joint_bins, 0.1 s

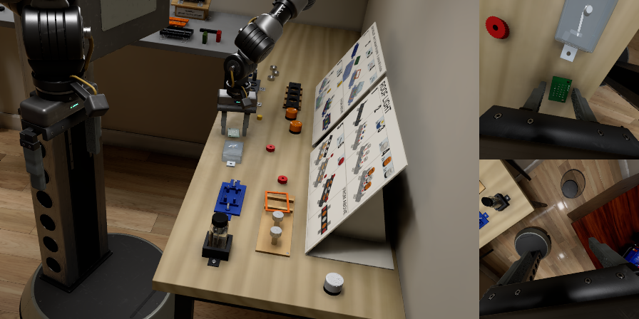R joints -18 121 14 119 -69 22 132, 384 -503 307, 0 0 -100, 0 -100 0, 110. L joints 83 26 -125 126 -61 -27 -57, 342 206 15, 0 0 -100, -88 -47 0, 50. Torso joints 833. Base. Camera 886 -1008 773, -33 77 -54, 89 44 9

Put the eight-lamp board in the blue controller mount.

128 128 128 128 128 128 128 255 128 128 128 127 128 128 127 72 128 128 128 128
